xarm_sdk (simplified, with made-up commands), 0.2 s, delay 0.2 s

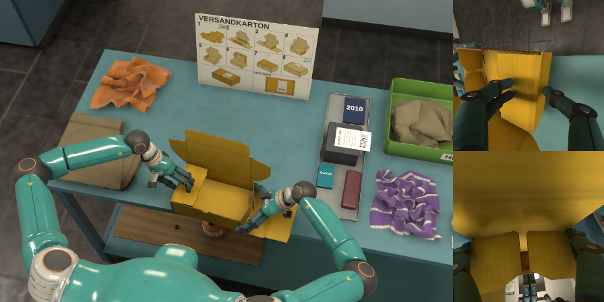R 450 -114 819, -6 74 -67, -100 -2 7, 126, tips 0 -90 135, 12 68 149, -12 74 145. L 464 100 879, -4 -45 -89, 9 89 -45, 46, tips 0 32 146, 12 -31 147, -12 -32 147. Base. Camera -241 -281 2287, 52 16 -84, 22 -97 -5
right.set_servo_cartesian([450.2, -113.6, 818.5, 174.1, 47.3, -93.4])
right.set_gripper_position(850)
right.move_thumb(0.0, -89.8, 135.0)
right.move_index(11.5, 67.6, 148.8)
right.move_middle(-11.5, 73.6, 144.7)
left.set_servo_cartesian([463.7, 99.7, 879.3, -153.4, 0.2, 174.6])
left.set_gripper_position(312)
left.move_thumb(0.0, 31.8, 145.8)
left.move_index(11.5, -31.3, 146.7)
left.move_middle(-11.5, -32.0, 146.8)
base.move(0.0, 0.0, 0.0)

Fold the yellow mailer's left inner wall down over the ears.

right.set_servo_cartesian([450.5, -113.2, 818.3, 174.8, 47.4, -93.1])
right.move_thumb(0.0, -90.0, 134.3)
right.move_index(11.5, 67.6, 148.9)
right.move_middle(-11.5, 74.3, 145.1)
left.set_servo_cartesian([463.1, 101.1, 877.3, -153.6, 0.1, 174.6])
left.set_gripper_position(303)
left.move_thumb(0.0, 31.7, 145.8)
left.move_index(11.5, -30.5, 146.9)
left.move_middle(-11.5, -30.2, 146.8)
base.move(0.0, -0.1, 0.0)
